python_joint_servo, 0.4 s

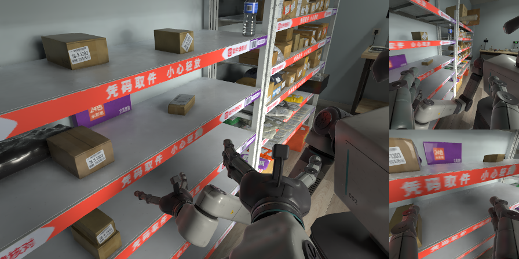R joints 40 -11 -23 102 97 102 -41, 651 -235 235, 35 -92 -20, -93 -36 1, 126, tips 0 -75 146, 12 74 146, -12 74 147. L joints 65 22 -17 100 -56 86 -130, 456 58 518, -34 -94 -7, -94 34 -3, 126, tips 0 75 145, 12 -74 147, -12 -74 147. Torso joints 169. Camera 638 420 774, -12 -88 -46, -99 14 -1
right.servo_j([0.702, -0.195, -0.407, 1.786, 1.684, 1.782, -0.709])
right.gripper.move(0.126)
right.move_thumb(0.000, -0.075, 0.146)
right.move_index(0.012, 0.074, 0.146)
right.move_middle(-0.012, 0.074, 0.147)
left.servo_j([1.142, 0.376, -0.294, 1.747, -0.985, 1.498, -2.263])
left.gripper.move(0.126)
left.move_thumb(0.000, 0.075, 0.145)
left.move_index(0.012, -0.074, 0.147)
left.move_middle(-0.012, -0.074, 0.147)
torso.move(0.169)

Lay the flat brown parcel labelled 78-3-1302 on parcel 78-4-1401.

right.servo_j([0.729, -0.183, -0.368, 1.930, 1.474, 1.891, -0.881])
left.servo_j([1.143, 0.376, -0.294, 1.746, -0.985, 1.498, -2.262])
